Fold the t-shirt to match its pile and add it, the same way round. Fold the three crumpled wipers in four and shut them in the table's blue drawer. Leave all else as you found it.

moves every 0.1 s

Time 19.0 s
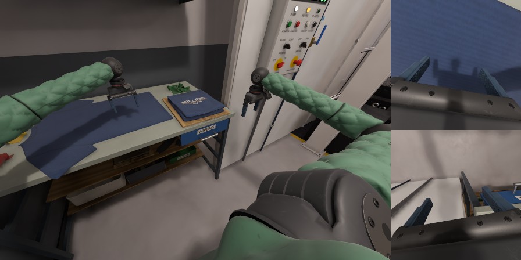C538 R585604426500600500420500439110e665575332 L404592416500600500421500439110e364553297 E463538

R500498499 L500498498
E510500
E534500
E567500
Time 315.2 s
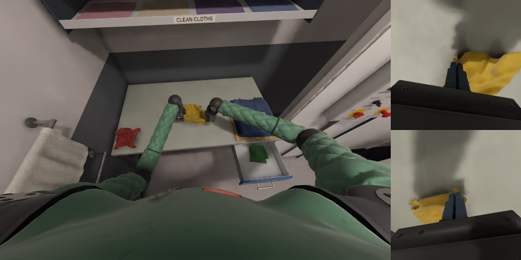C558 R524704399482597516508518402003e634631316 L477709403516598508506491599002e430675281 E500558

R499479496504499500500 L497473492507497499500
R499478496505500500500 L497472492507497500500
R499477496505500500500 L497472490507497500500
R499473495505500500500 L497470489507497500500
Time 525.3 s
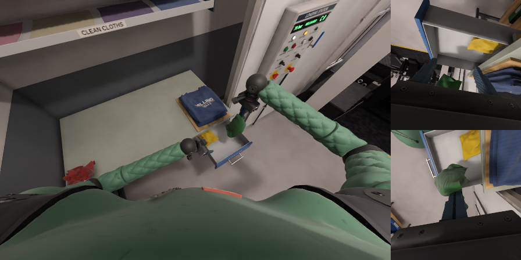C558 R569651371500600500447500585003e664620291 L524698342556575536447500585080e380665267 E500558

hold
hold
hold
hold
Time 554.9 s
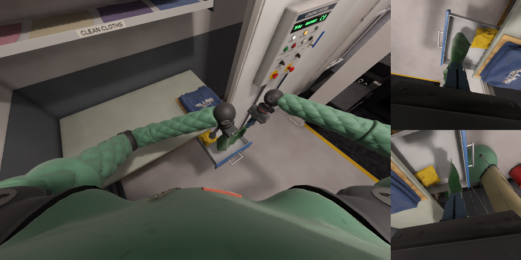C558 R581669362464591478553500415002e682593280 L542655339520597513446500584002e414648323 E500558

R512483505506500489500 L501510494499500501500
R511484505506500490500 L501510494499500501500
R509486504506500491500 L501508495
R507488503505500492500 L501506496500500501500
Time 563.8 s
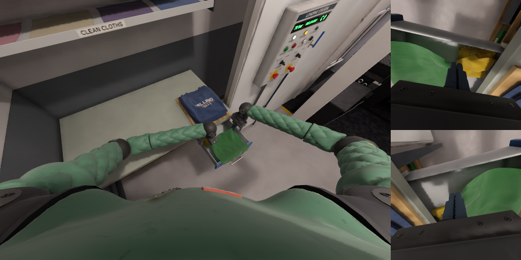C558 R575718389483598494553504415002e659620299 L528718359510599510447497585002e403653313 E500558

hold
hold
hold
hold
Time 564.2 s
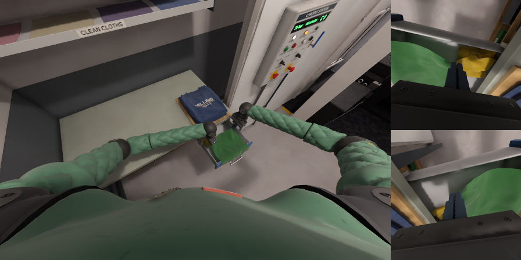C558 R575717389483598494553504415002e659620299 L528718359510599510447497585002e403653313 E500558

hold
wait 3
R498499501501500501500 L498499502502500501500
R496500504503500501500 L496500504503500502500
R494500508504500502500 L494500507504500502500
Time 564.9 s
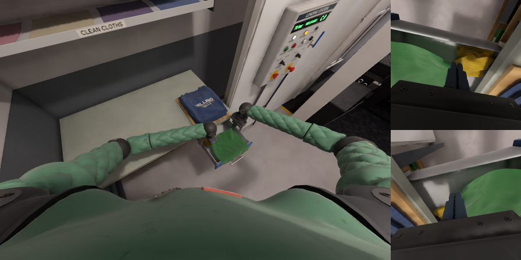C558 R574718390482598496553506416002e658620299 L527718360508599512447494585002e403652313 E500558

R493500510505500503500 L493501510505500502500
R492500511505500503500 L492501511505500503500
R492501509505500502500 L492501510505500503500
R492500509505500502500 L493500508504500503500
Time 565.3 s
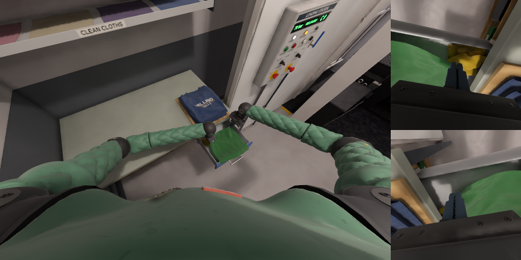C558 R571719395478598502553514416002e657622299 L524719365504598519447486584002e403651314 E500558

R493500508504500503500 L494500508504500502500
R494499507504500503500 L494499508504500502500
R495499506504500502500 L494499508504500502500
R496499505504500502500 L495499505504500502500
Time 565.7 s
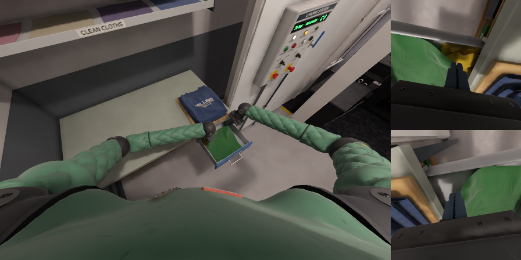C558 R569719398475596508552520417002e656623299 L522719369501597524448480583002e402650315 E500558

R497499503503500502500 L497499503503500502500
R498499502 L498499501
R499498500
hold
hold
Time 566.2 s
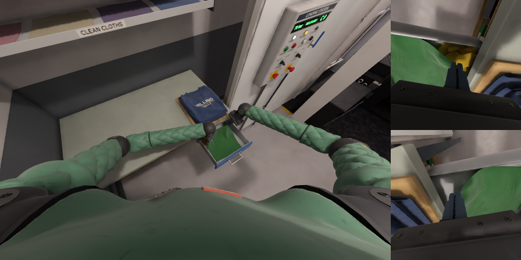C558 R569719399473596509552523418002e656623299 L522719369500597526448478583002e403650316 E500558

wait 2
R499498500502500501500 L499498500501500500500
R498497502503500502500 L498498500502500501500e504497505
R497497503505500502500 L498498500502500501500
R496496504506500503500 L498498501502500502500
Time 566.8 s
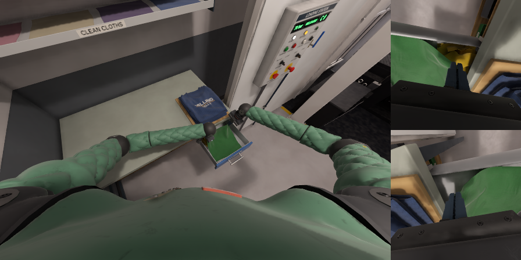C558 R568719400471595513552527419002e657624298 L521719369499596528449476582002e402649316 E500558

R495496505506500504500 L498498502503500502500
R495495505505500504500 L498498501503500501500
R496496503505500503500 L498498500502500501500
R497497502504500502500 L498498500502500501500
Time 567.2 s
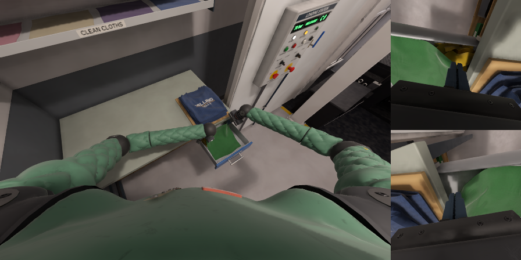C558 R567718402467592519550534421002e657624296 L521719370497595531449472581002e403649317 E500558

R498498501503500501500 L499498500
R498498500
hold
hold
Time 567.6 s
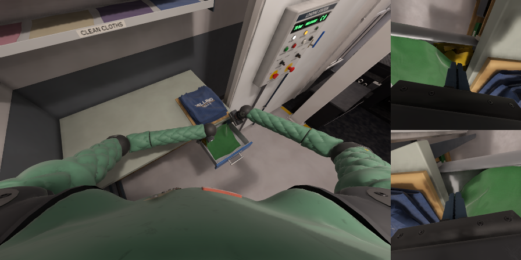C558 R566718403466591522550538422002e657625295 L521719371496595532449471581002e403649317 E500558

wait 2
R500498497498500499500 L500499497499500499500
R502498494496500497500 L502499495497500498500
R504499490495500496500 L503499492496500498500
R507499486494500496500 L505499490496500497500
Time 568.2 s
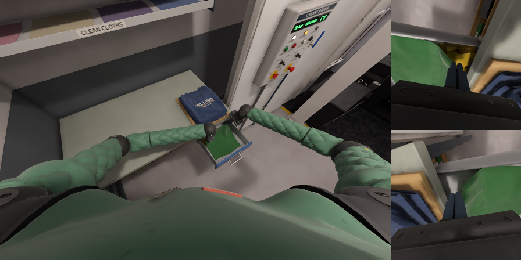C558 R567718401469593518551532420002e658624296 L522719369498596528449475582002e403650316 E500558

R509499483494501495500 L506499487495500497500
R509499481493501495500 L507499486495500497500
R510501480493500495500 L507500485495500497500
R510501481494500495500 L507500485495500497500
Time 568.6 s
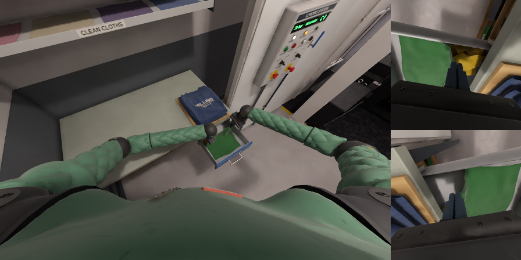C558 R571719394475596510552522417002e660622295 L525720364502598522448483583002e403652314 E500558

R510502481495500496500 L508501484496500497500
R510503481495500496500 L508503484497500498500
R511505479495500496500 L509505482497500498500
R511505479496500497500 L509506483496500499500
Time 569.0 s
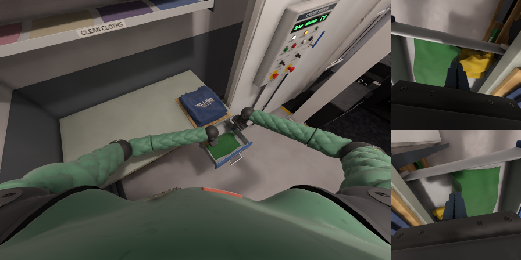C558 R576720387480598503553514416002e662620293 L528721358505598517447488584002e405654312 E500558

R511507480496500497500 L509507483496500499500e510504498
R510508481497500497500 L509509483497500499500e510504498
R508509483498500497500 L508509484
R508510483499500497500 L507511484498500500500
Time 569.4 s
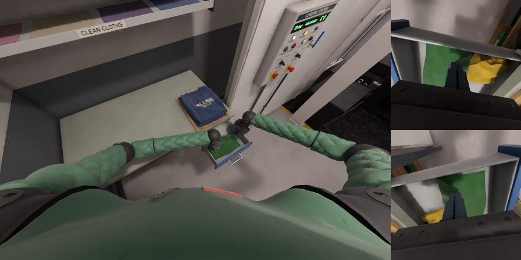C558 R580724378485599499553507416002e664620290 L532725351507599512447493585002e408656310 E500558

R508511485499500497500 L507511486
R508512486499500497500 L506512487
R507512488 L505512488499500500500
R507513488500500498500 L505513489
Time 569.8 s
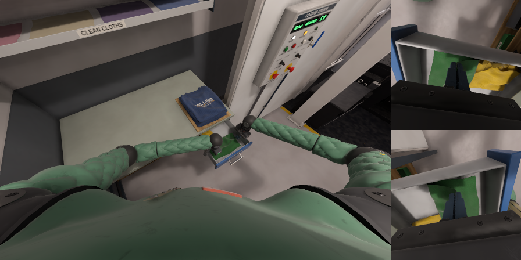C558 R584730373488599497553504416002e665620288 L535731346506599510447494585002e411659307 E500558

R506514489500500498500 L505513490
R505514490 L505513490
R504514491501500499500 L504513491500500501500
R503513492 L503513492499499501500
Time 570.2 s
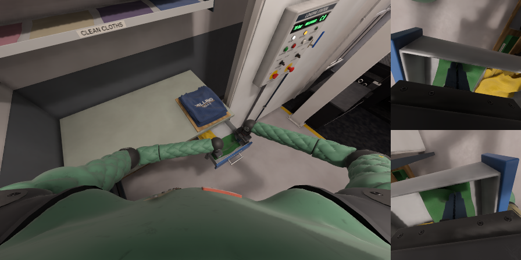C558 R587736369490599498553504416002e665622286 L538737342506599510447495585002e414661305 E500558

R502510493 L502510494
R502506495500500499500 L502505496500500500500
R501503497 L501502497
hold
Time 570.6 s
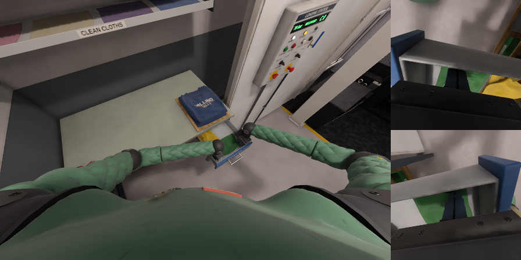C558 R587740367491600498553504416002e664623285 L538740341505599509447495584002e416663304 E500558

hold
L499499500
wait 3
R500498498500500500510 L500498499500500500510
R500498498500500500513 L500498498500500500513
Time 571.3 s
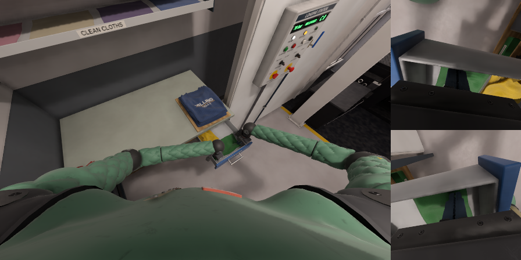C558 R588740367491600498553504416003e664623284 L539740340505599509447495584002e416663304 E500558

R500499497 L501499497
R501499497500500500510 L501499496500500500518
R501498496 L501499496
R502498496 L501498495
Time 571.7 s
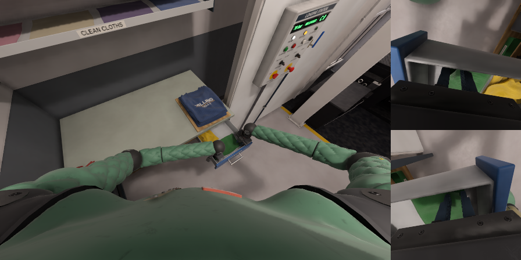C558 R588740366490600498553504416022e665623284 L539740339505599509447495584022e416663303 E500558

R502497495500500499500 L502497494
R503495494 L503496493499500500500
R502493494499500499500 L503494493499500499500
R502491494499500499505 L503491495499499499503
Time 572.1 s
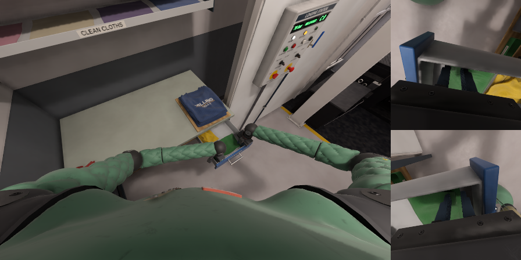C558 R590739364492600497553502415022e666621283 L541739337505600508446496584022e417664303 E500558

R500486498499500500500 L501487498499496499500e503499504
R500480501499500501505e504491506 L500481501499493499504
R500473505498500501500 L499475503499489499500
R500468506498500501504 L500470505499486499500
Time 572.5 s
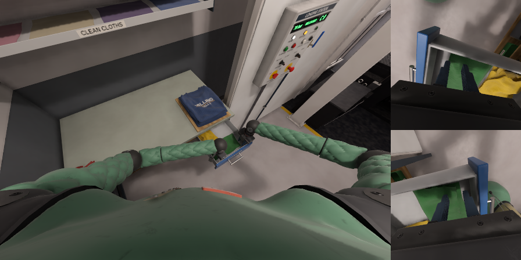C558 R590730365491599495553501415035e669617284 L541730338506600507437498577026e416663303 E500558

R500466507498500501500 L500469506499486499500
R500467506498500502505 L500470505499486499504
R500474505 L500476504499488500500
R500482503499500501500 L500482503499490500500
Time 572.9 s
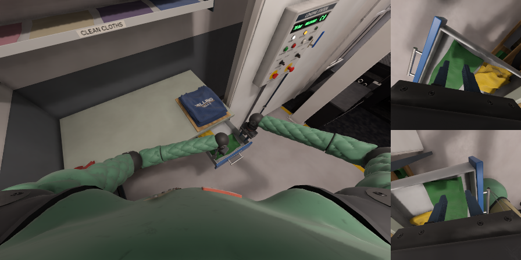C558 R590718368489599493553500415040e672612284 L542720340505600507423500564030e417664302 E500558

R500490501 L499491501500494500500
hold
hold
hold
R499499499500504500500 L497496498501502499505
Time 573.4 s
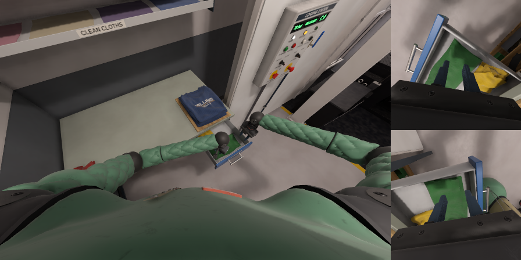C558 R590717368488599493553500415040e672611284 L541719340505600507421500561030e417665301 E500558

R499499499500508499500 L493493497503504497510
R498500500500511499500 L489489495504505496500
R497501501500512499500 L485486493505506496505e477493502
R497502501500513499500 L482484493505507496500
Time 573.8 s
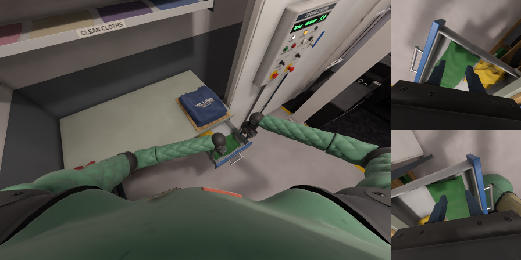C558 R590718369488599494541499409040e672612284 L537715339510599511425500566045e410663300 E500558

R497502501500514499500 L481484493505507495505
R497503501500516499500 L482486492504506495500
R497503501500517499500 L484489493504506495503
R497504501500518498500 L485492494504505496500
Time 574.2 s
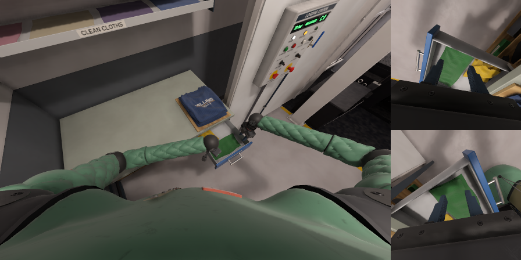C558 R589720370489599496519499402040e671614283 L531709336518597517432500573053e398660299 E500558

R497505502499518498500 L486494495503504497503
R496505503499518499500 L487495496503503497500
R496505503500519499500 L487495496503503496503
R496505502500519499500 L486496496503503496500
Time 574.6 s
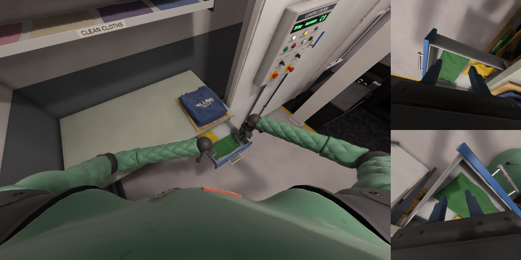C558 R588722371490599498492497400040e669618283 L525708334524595520436500577059e389658296 E500558

R496505502499519499500 L486496495503503497503
R496505503499520499500 L486496495502503497500
R496505503499520498500 L487496496502503496503
R496506502499519498500 L486497497503502496500
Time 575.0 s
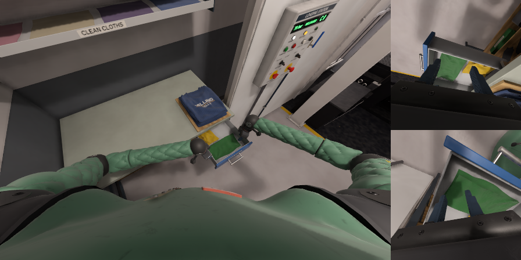C558 R587725372491600499464496407040e666622282 L520706333529593522439500579065e381656293 E500558

R495505502499519499500 L487497496503502497503e483492497
R497505502499519499500 L488497496502503497500
R498505502499518499500 L488497497502503497503
R496505502499517500500e492508504 L489498496502502497500
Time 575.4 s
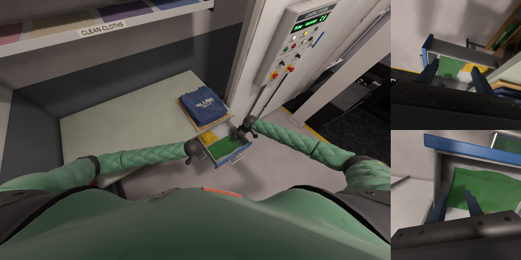C558 R586728374492600500443495418040e664627282 L516706332533591524442500581071e374652290 E500558

R496503502499517500500 L490497496502502497503
R497502502499516500500 L491497497502502497500
R497503501499515499500 L491498498502502497503
R498502502500514499500 L492498498502502497500
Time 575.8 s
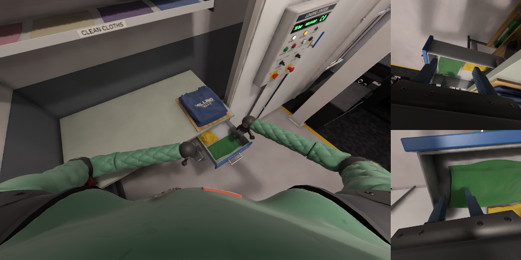C558 R585730375493600500423494436040e662629282 L512705331538589526444500583077e368650288 E500558

R498501501500513500500 L495498498502502497503
R498500500499512500500 L496498498
R498500499499509500500 L497499498501501498500
R499499499500505500500
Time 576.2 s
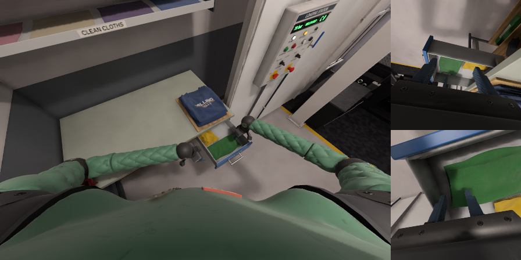C558 R585731375493600500414494450040e660631281 L510705331542587527446500584080e365649286 E500558

R500499499500502500500
hold
hold
R499505499
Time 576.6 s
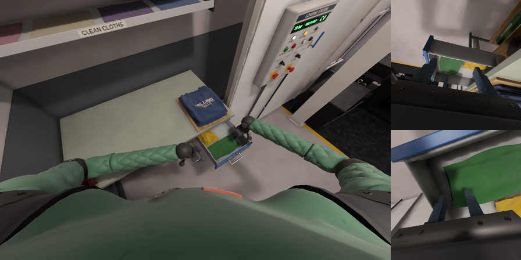C558 R585731375493600500413493451040e660631281 L510705331542587527446500584080e365648286 E500558

R499513499
R499519498
R499520498
R499518498
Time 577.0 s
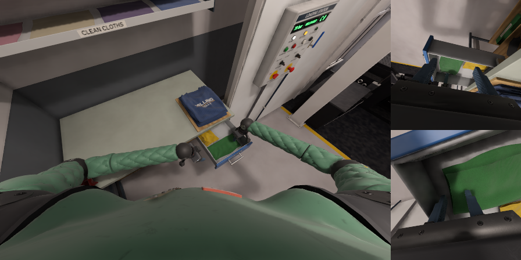C558 R585737375493600500413493451040e658635281 L510705331542587527446500584080e365648286 E500558

R500513499
R500508499
R499505499500500500497
R498502499500500500497
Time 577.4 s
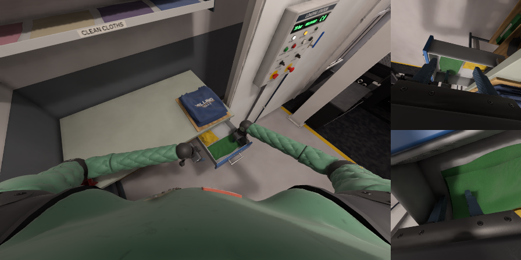C558 R585743375493600500413494451039e656636281 L510705331542587527446500584080e365648286 E500558

R497502498500500500497
R495502497500500501497
R494502496500500501497
R493501496499500501497
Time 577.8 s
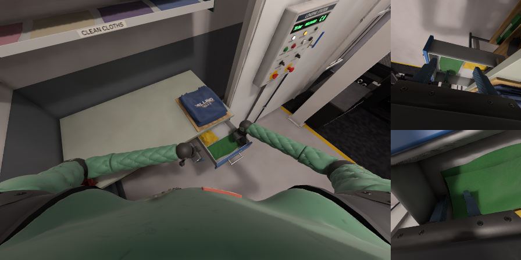C558 R585743375494600501413495451036e656636281 L510705331542587527446500584080e365649286 E500558

R493501495499500502497
R494501496500500502497
R494501496
R494501496499500501497
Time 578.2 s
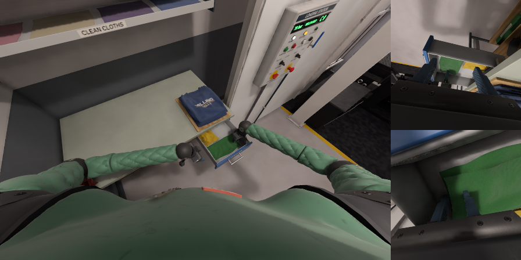C558 R584743375493600501413494451032e656637281 L510705331542587527446500584080e365648286 E500558

hold
R495501497500500501497
R495501497
R495501497500500501497
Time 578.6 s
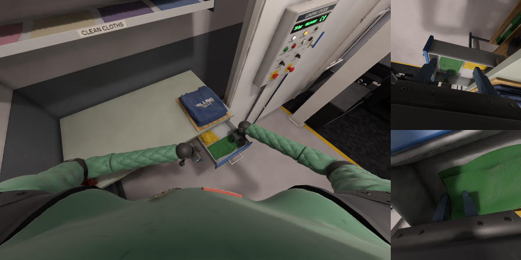C558 R583743374493600500413494451028e656637281 L510705331542587527446500584080e365648286 E500558

R495501497
R494501497499500501497
R494500496
R495500497500500501497
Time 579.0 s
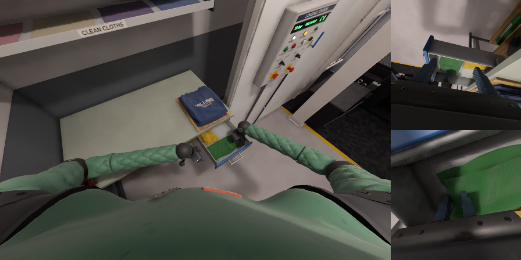C558 R581743373493600499413494451023e655637281 L510705331542587527446500584080e365648286 E500558

hold
R498500499500500501497
hold
R499500499500500500497
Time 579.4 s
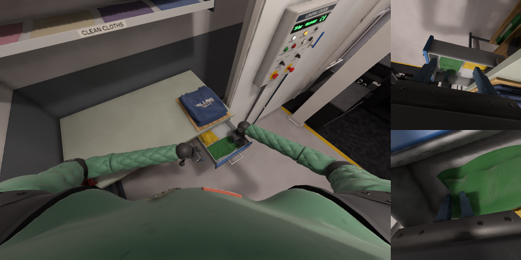C558 R581743373492600499413493451018e655637281 L510705331542587527446500584080e365649286 E500558

hold
R499500500500500500497
hold
R500500500501500500497
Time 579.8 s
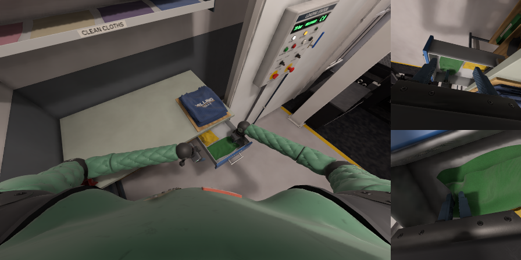C558 R581743373492600499413493451013e655638281 L510705331542587527446500584080e365649286 E500558

hold
R500501499500500500497
hold
R500501500500501499497
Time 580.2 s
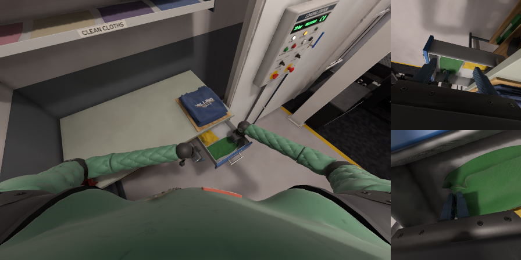C558 R581743373492600499413492451007e655638281 L510705331542587527446500584080e365649286 E500558

hold
R500501499501500500500
R500501499
hold
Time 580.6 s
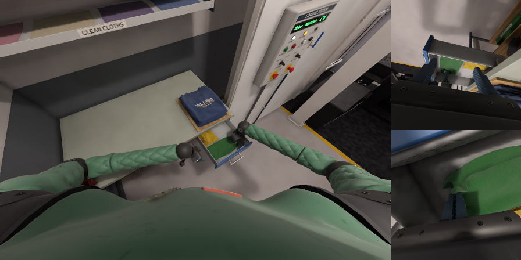C558 R581743373492600500413493451003e655637280 L510705331542587527446500584080e365649286 E500558

R500501499500500500506
hold
R499498499500500499500
R499494499501500498500
R497489499
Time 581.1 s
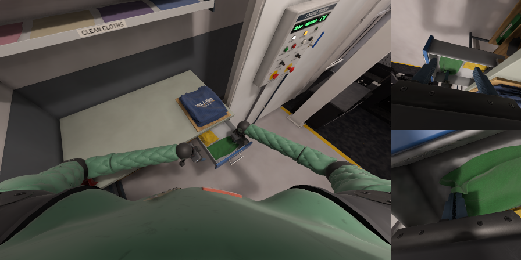C558 R581742373493600500413494451003e655637280 L510705331542587527446500584080e365649286 E500558

R497484498501500498500
R496481497
R495481497501500498500
R495482497
